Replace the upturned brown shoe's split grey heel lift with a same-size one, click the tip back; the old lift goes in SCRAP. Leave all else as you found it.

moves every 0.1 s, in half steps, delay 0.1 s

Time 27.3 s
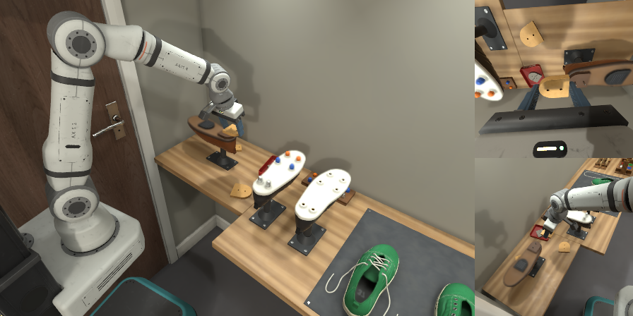C537 R494640476521594526423500564059e413544412

R473524585503504499500
R484532554
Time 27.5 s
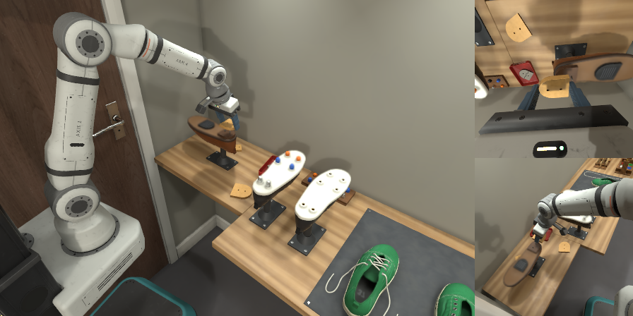C537 R490641487521594526424499565059e414545417

R492534523500500500500
R498520503
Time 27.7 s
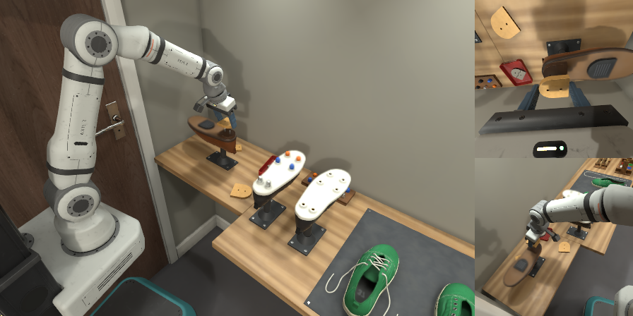C537 R488644494522594526425499566059e416547421

hold
hold
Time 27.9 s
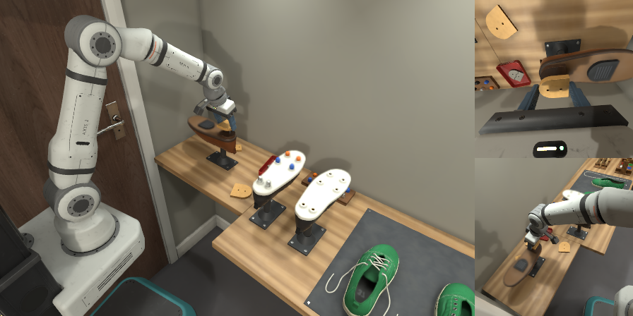C537 R488647494522594526424499565059e417548422

hold
hold
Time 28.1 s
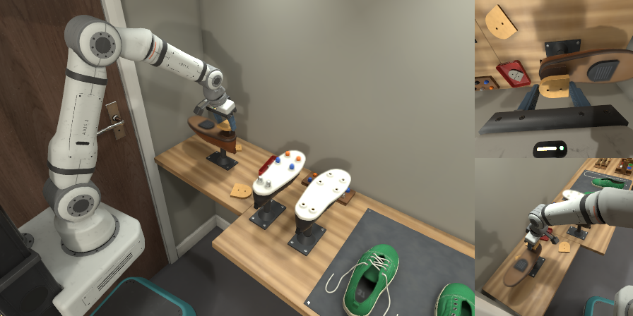C537 R488647494522594526424499565059e417548422

R499506497
R499510497
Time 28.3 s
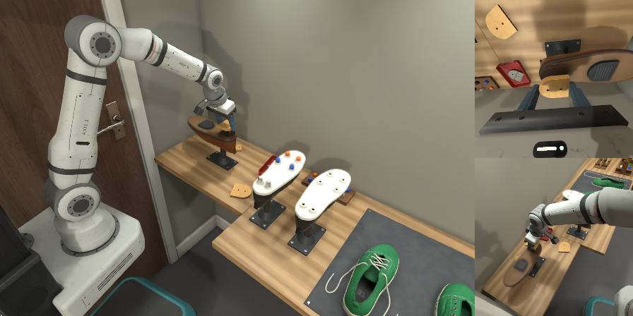C537 R488647494522594526424499565059e417548422

R499516497
R500518500
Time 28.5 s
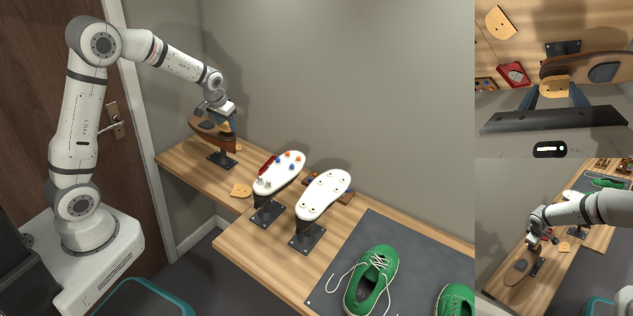C537 R488649494522594526424499565059e417548422

R500522500
R500524500
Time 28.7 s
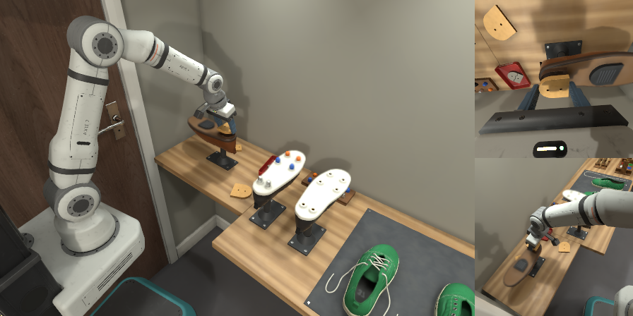C537 R488651494522594526424499565059e417548423

hold
R500504500
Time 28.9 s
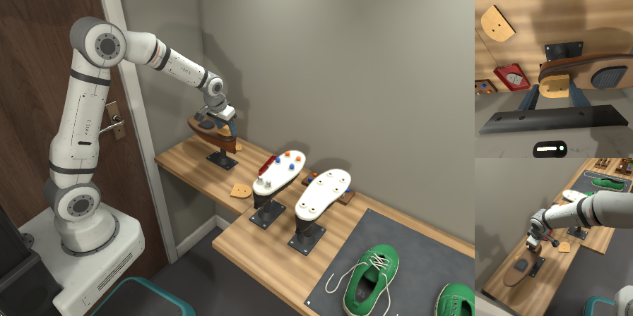C537 R488653494522594526424499565059e418549424

R498500499
hold
R500500500500500500515
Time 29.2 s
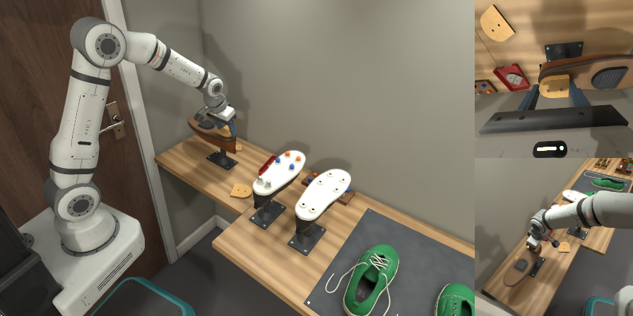C537 R488653494522594526424499565059e418549424

hold
hold
hold
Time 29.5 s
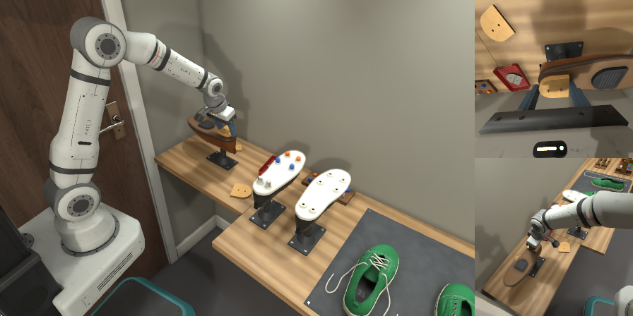C537 R488653494522594526424499565062e418549424

hold
hold
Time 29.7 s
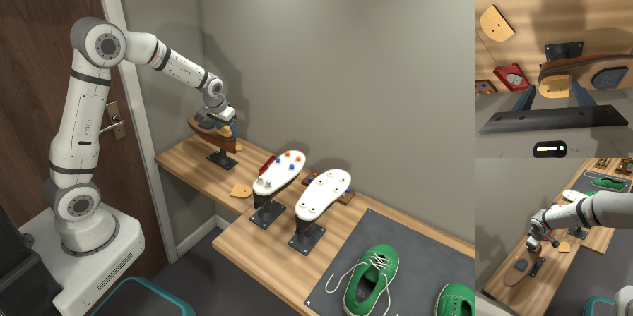C537 R488653494522594526424499565074e418549424

R500498500
R500486500
R496472502
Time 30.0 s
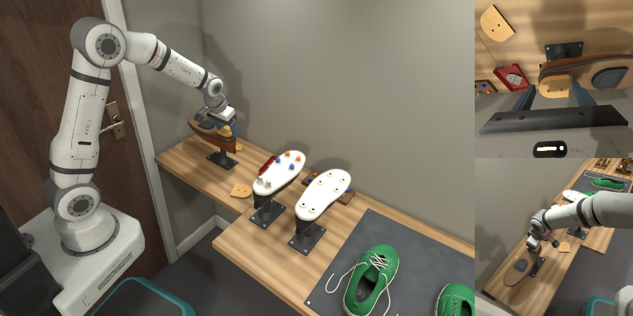C537 R488653494522594526424499565074e418549424

R483462515500500500503
R466464530
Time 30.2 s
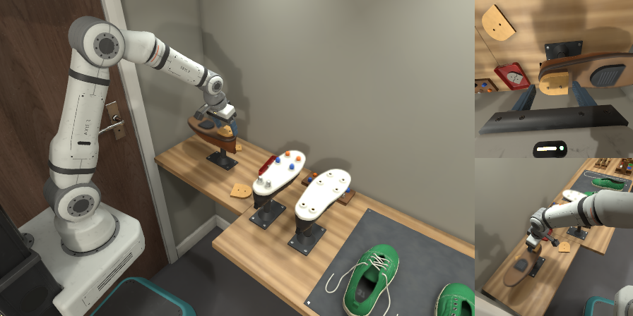C537 R488650494522594526424499565074e417548423

R447478549
R433496559501500498500
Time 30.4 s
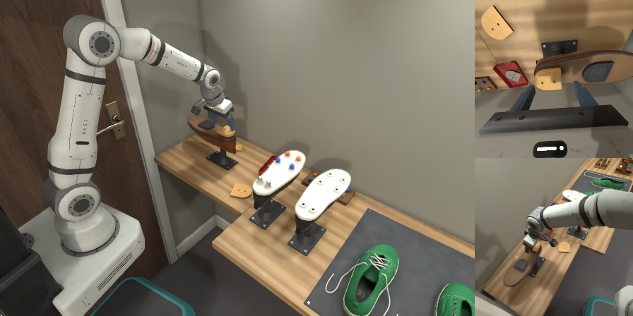C537 R484646497522594526424499565077e415547423

R431506562
R436508558
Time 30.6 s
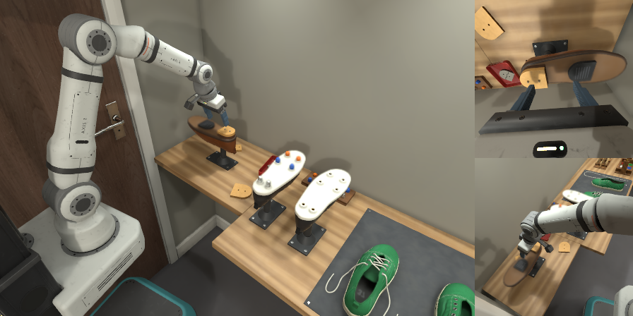C537 R477646503522594526424500565077e412547424

R455512540500502500500
R475516520
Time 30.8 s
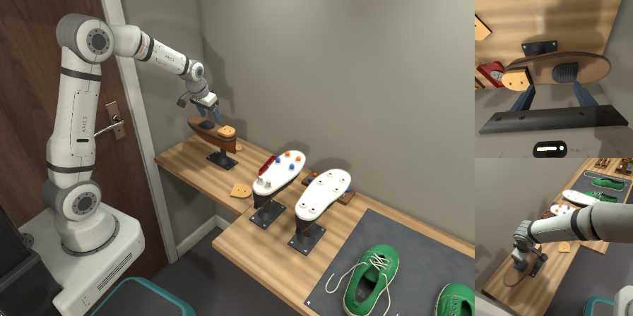C537 R470647510523594526424500566077e410548427

R491512506500500500500
hold
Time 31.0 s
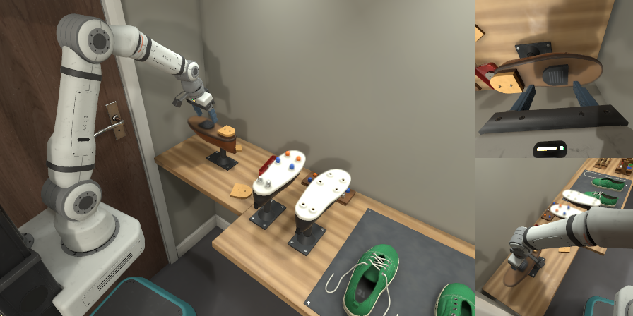C537 R467648512523594526425500566077e410548429

hold
hold
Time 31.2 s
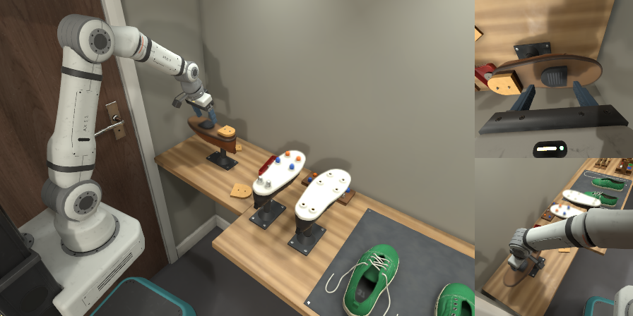C537 R467649513523594526425500566077e410548429

R500512500
R500526500
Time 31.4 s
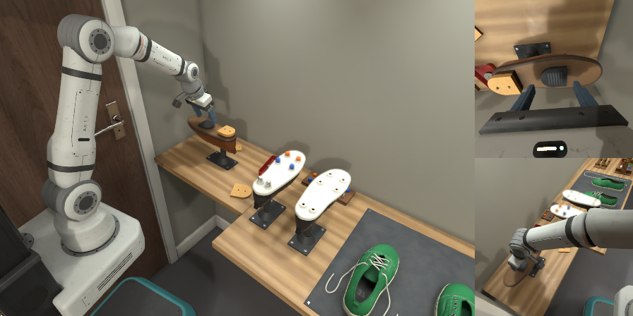C537 R467649513523594526425500566077e410548429

R500534500
R500530500
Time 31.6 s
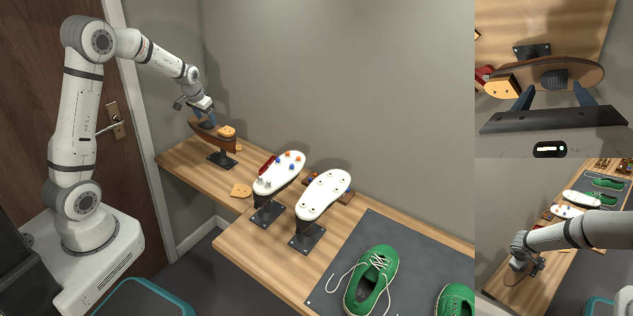C537 R467653513523594526425500566077e410549430

R498518499
hold
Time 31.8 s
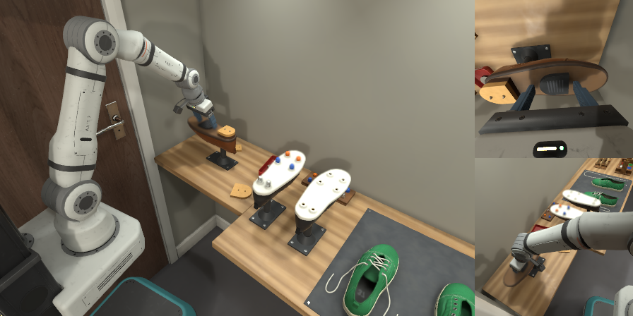C537 R467656513523594526425500566077e411550432

hold
R500500500500500500471
hold
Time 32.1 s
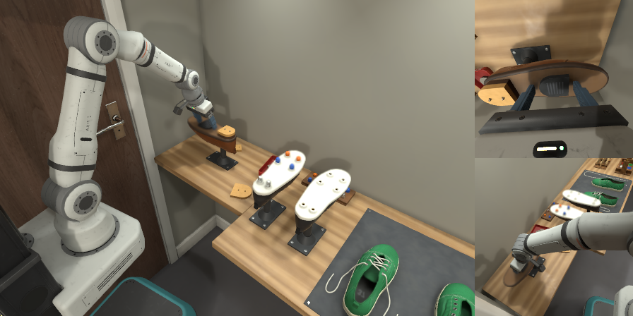C537 R467656513523594526425500566077e411550432

hold
hold
